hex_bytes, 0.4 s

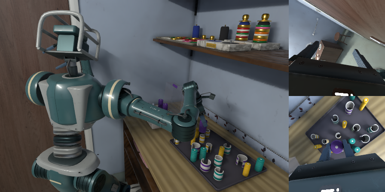R 321 483 870, 43 90 -3, -7 0 -100, 37. L -564 216 1145, -87 44 -22, 35 87 36, 110. Base. Camera 667, 0 36 93, 100 -1 0

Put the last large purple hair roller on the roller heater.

5D93E86FC8A97E068BB24800800800800800800000800800800
